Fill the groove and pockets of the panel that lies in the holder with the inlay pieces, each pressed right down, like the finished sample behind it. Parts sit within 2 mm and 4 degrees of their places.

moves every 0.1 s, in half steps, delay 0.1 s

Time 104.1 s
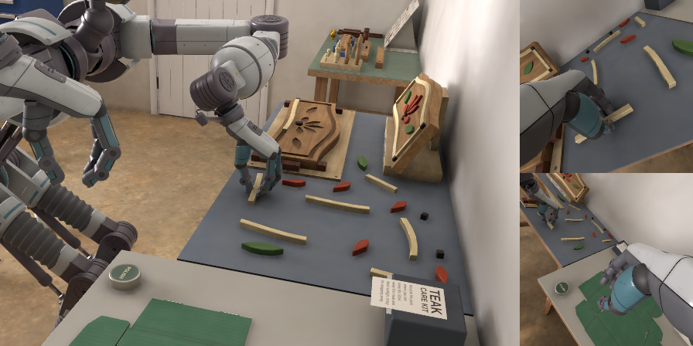C526 R437586413500600500598500522023t521536653i533580655m509580654e324597422 L502649529499600500402499520009t522458653i533428655m509429654e509584646

L501486498
L500476500
L499466502500502500500
L502448510500516500500e495466532
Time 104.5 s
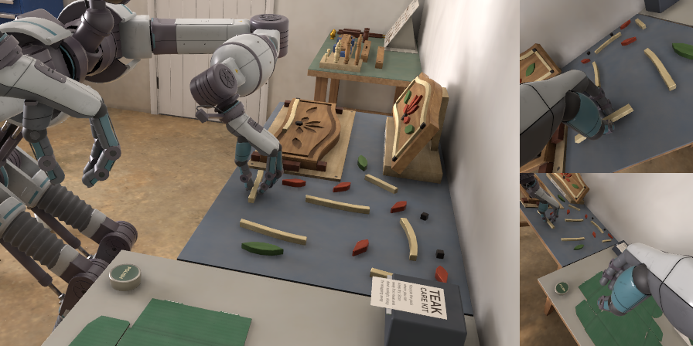C526 R437586413500600500598500522023t521536653i533580655m509580654e324597422 L502646529500600500402500520009t521458653i533428655m509429654e509582646

L506436521500532500500e489460561
L508446540500552500500e482480604
L511472559499568502500e471502634
L515488564497574503500e463516640
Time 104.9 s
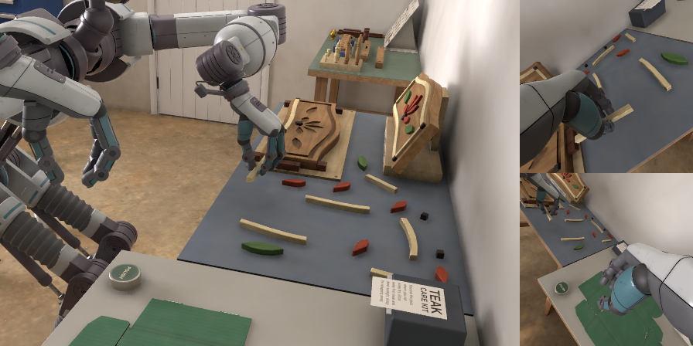C526 R437586413500600501598500522023t521536653i533580655m509580654e323597422 L503634533500600501409500542009t521458653i533428655m509429654e507576658

L516494560497574503500e460522625
L514500553497572503500e461522605
L513500547497568503500e463504586
L513500544497564503500e469502563
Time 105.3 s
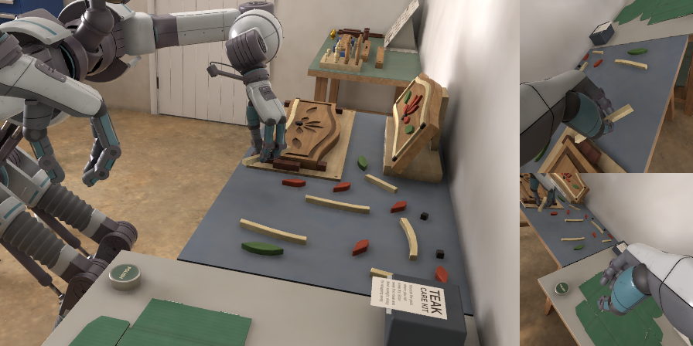C526 R437586414500600500598500522023t521536653i533580655m509580654e324597422 L506633546499600500444499583009t521458653i533428655m509429654e499579684

L511500543497562503500e476516548
L510502542497564503500
L511504540500564503500
L511502540500566503500
